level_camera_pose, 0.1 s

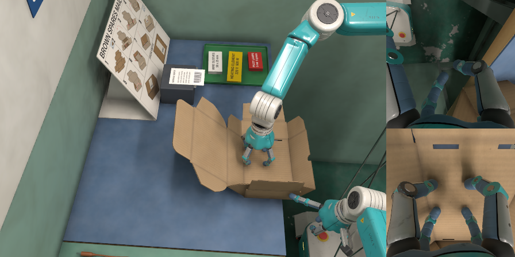R 191 1025 748, 0 100 0, 67 0 -74, 57, tips 0 -35 124, 36 0 123, 0 36 124, -33 0 123. L 332 1032 526, -28 93 24, -64 1 -77, 15, tips 0 15 123, 96 0 109, 0 -14 123, -99 0 106. Base. Camera 1821, 0 77 64, 100 0 0
R548756437500600500567500426057t500500500i500500500m500500500r500500500 L583758382472593524436501423015t500500500i500500500m500500500r500500500 B500500500

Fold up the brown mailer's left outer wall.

R548759437500600500567500426056i503500502m500499500r498500500 L583762378470592526436501423015r495500492
